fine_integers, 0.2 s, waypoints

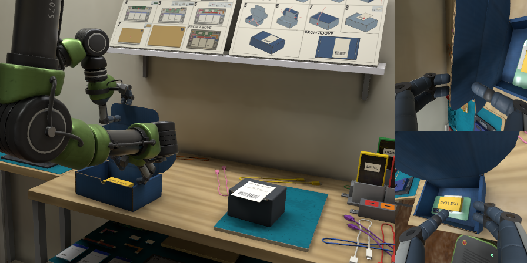R 429 -52 921, 51 46 -73, 31 -88 -35, 44, tips 0 -31 146, 12 31 147, -12 29 146. L 533 78 1046, 72 -2 -69, -69 -4 -72, 34, tips 0 26 130, 12 -25 131, -12 -25 131. Base. Camera -382 -788 1308, 81 53 -24, 56 -83 5
42920,-5213,92106,-25556,-2667,-8244,4391,0,-3134,14586,1151,3069,14709,-1152,2866,14650,53289,7807,104632,-17870,17300,-7844,3377,0,2602,12983,1152,-2476,13075,-1152,-2496,13071,0,0,0

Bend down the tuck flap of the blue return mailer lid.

42894,-5209,91892,-25571,-2665,-8205,4494,0,-3162,14590,1152,3057,14716,-1151,3034,14711,53258,7575,104575,-17891,17330,-7892,3378,0,2608,12976,1151,-2463,13103,-1151,-2506,13062,1,-2,0
